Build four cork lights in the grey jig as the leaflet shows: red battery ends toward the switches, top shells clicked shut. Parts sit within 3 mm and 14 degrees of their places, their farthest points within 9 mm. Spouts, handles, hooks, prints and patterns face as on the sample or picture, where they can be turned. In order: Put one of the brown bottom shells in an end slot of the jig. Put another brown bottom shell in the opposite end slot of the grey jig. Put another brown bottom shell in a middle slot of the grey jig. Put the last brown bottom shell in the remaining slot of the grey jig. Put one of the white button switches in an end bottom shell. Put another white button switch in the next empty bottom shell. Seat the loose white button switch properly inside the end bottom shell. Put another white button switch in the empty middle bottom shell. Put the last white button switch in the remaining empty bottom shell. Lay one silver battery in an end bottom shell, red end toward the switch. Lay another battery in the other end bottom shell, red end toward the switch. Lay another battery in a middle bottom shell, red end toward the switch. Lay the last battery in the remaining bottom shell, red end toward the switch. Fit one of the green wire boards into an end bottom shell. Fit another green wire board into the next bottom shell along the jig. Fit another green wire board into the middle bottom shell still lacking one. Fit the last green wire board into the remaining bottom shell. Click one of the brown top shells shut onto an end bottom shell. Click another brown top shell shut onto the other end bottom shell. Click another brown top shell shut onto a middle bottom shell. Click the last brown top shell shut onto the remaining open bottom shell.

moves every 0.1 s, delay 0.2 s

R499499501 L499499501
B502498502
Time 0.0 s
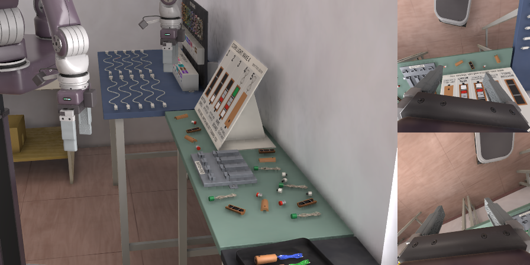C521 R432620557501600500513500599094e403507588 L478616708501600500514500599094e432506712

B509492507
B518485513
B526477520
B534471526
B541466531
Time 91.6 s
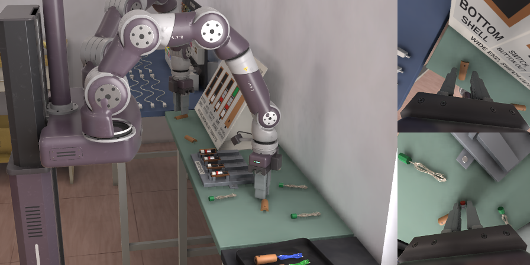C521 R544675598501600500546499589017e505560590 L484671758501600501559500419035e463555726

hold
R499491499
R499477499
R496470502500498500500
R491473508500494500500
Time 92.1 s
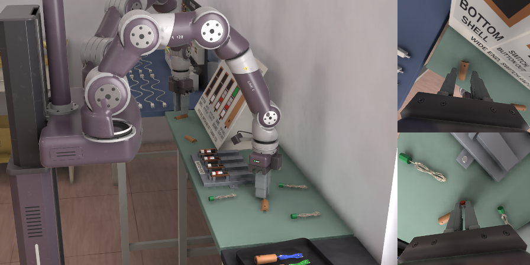C521 R544672598501600500546499589012e503557589 L484671758501600501559500419035e463555726

R483480520500487500500
R473487534500480500500
R464493544500475501500
R459497548500472501500
R459501549501473501500
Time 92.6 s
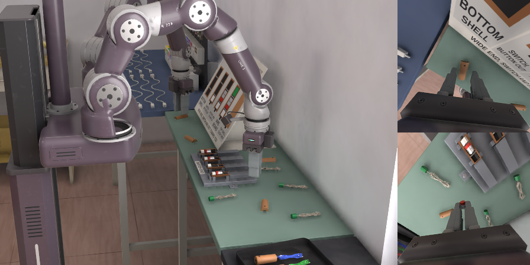C521 R535661609501600500525500597012e494548597 L484671758501600501559500419035e463555726

R461505547501476501500 L499499499
R467509539501481500500
R477513526501489500500
R487513514501495501500
R494509505
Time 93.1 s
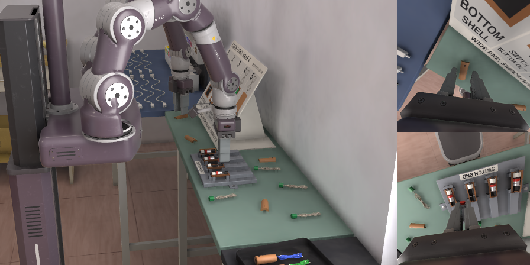C521 R516664633501600500483500599012e486549610 L484672758501600501559500419035e463555726

hold
hold
R500500499
hold
hold
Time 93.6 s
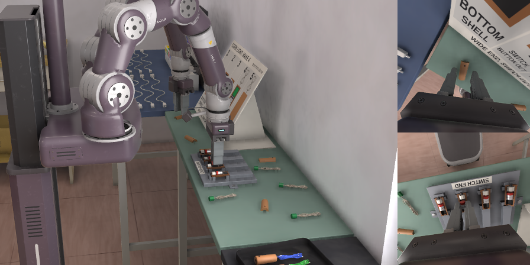C521 R514667635500600500481500598011e486551612 L484671758501600501559500419035e463555726

R499500499
R499502499500500499500
R499503499
R499502499
hold
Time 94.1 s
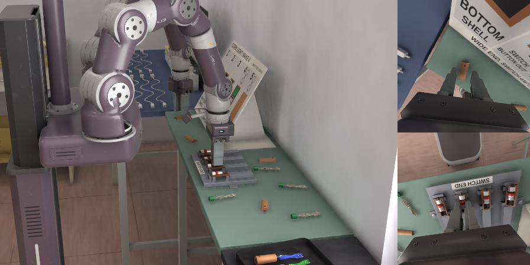C521 R514668635501600500481500598011e486551612 L484671758501600501559500419035e463555726

hold
hold
R500502499
R500505499
R499505499
R499504499
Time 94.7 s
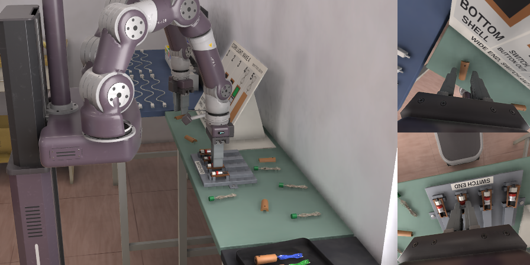C521 R514670635501600500481500598011e487552612 L484671758501600501559500419035e463555726

R499502499
R499499499500500500506
hold
hold
hold
R499498499
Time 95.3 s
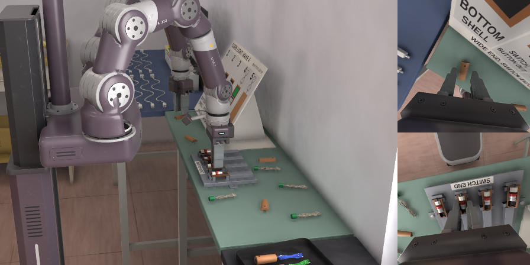C521 R514670635501600500481500598018e487552612 L484672758501600500559500419035e463555726

R500492498
R501487496501500500508
R508486488
R516489478500499500500
R525492465
R532496455500498500500
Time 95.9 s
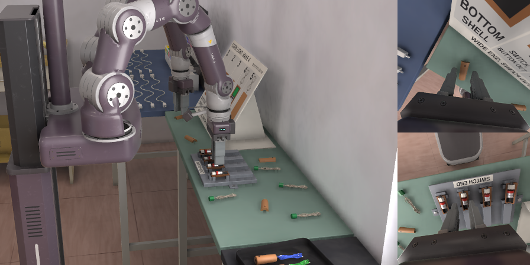C521 R517665632501600501481499598026e487548608 L484672758501600500559500419035e463555726

R536498449
R538499448499498500500
R538499449
R537500449499499499500
R537500448499498499500
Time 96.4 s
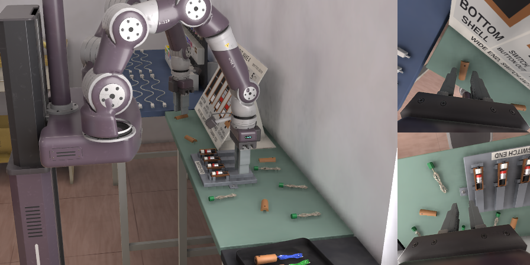C521 R535663608500600501477499597026e497550593 L484671758501600501559500419035e463555726

R538501448
R538504448499499500500
R536509450499499500500
R529515459499499499500
R521517470499499499500
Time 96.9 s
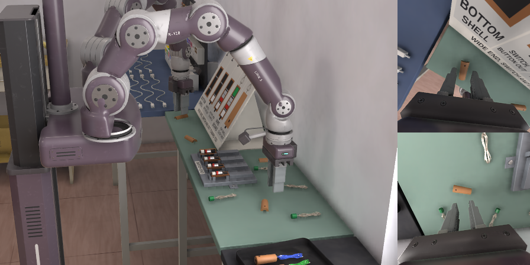C521 R555664581500600501475499597026e508559578 L484671758501600501559500419035e463555726

R512513483
R505507493
R501503499
hold
hold
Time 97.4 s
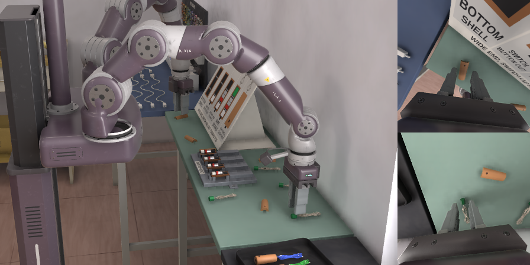C521 R563671570500600500474500597026e513566573 L484671758501600501559500419035e463555726

R499499499
R499500499
R499502499
R499505499
R499506499
R499506500
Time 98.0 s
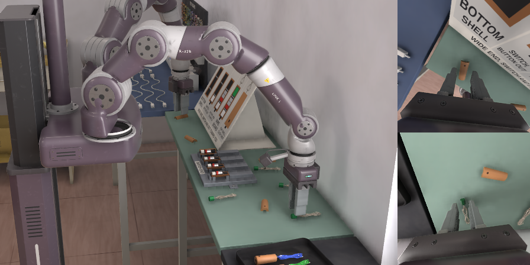C521 R563672570500600500474500597026e513567573 L484671758501600501559500419035e463555726

R499505500
R499502500500500499484
R500500499
hold
hold
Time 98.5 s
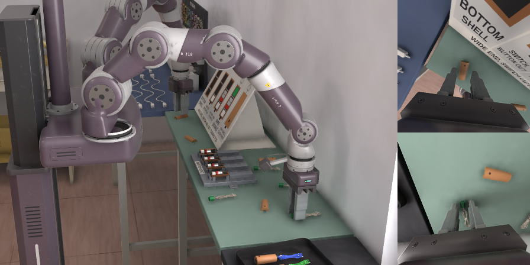C521 R563674570501600500474500597011e513568573 L484671758501600501559500419035e463555726

R499497499
R499485500500500500497
R498473501500500500506
R494471506
R487476515500501500500
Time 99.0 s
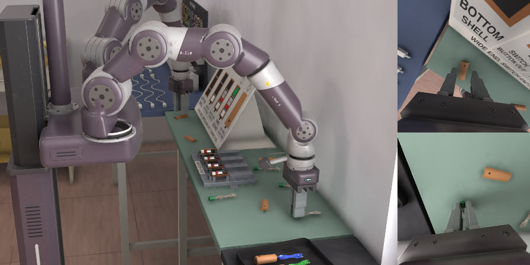C521 R563670570501600500474500597012e512564573 L484671758501600501559500419035e463555726

R476484530500502500500
R465490543501502500500
R458495551501502500500
R455498554501502499500
R455499555501502499500
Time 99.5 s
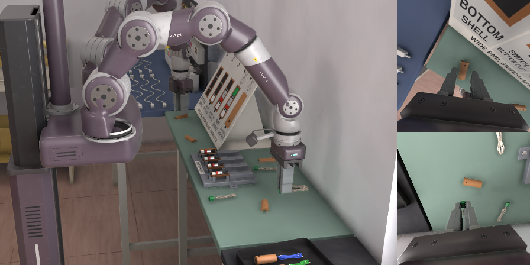C521 R552661585503600500476501597012e502552583 L484671758501600501559500419035e463555726

R455500555501502500500
R457503553502502500500
R460507548502502500500
R470511536
R481513522501501500500
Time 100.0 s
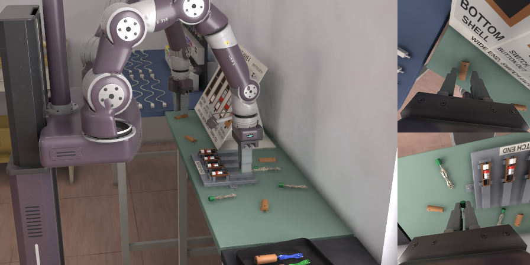C521 R529662614505600500480501598012e490547600 L484672758501600501559500419035e463555726

R491511510
R497506502
R499502500
hold
hold
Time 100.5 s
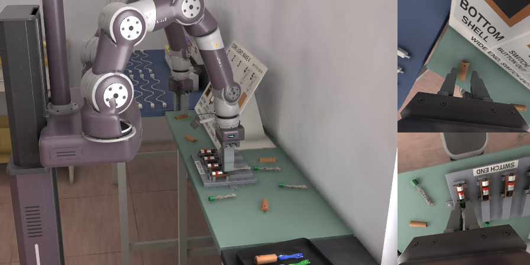C521 R522667623505600501481500598012e490549604 L484671758501600501559500419035e463555726

hold
R499501498500499499500
R499502498
R499503499501500499500
R499503499
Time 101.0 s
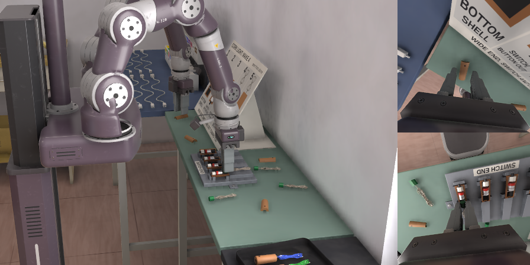C521 R522668623505600501481500598012e490550604 L484672758501600501559500419035e463555726

hold
R499501499
hold
hold
R499504499
